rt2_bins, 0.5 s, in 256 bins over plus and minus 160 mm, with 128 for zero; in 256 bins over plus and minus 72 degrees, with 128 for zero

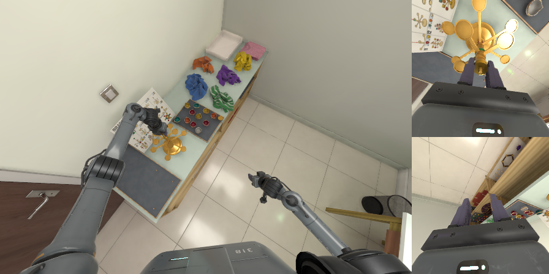R 266 -300 235, 35 1 -94, 0 100 1, 46. L 580 233 271, 0 0 -100, -28 -96 0, 28. Base. Head -6 69. Camera 216 -6 1077, 36 -4 -93, -10 -99 0

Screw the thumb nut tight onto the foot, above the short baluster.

0 128 128 128 128 128 128 131 128 128 128 128 128 86 140 128 128 128 128 128
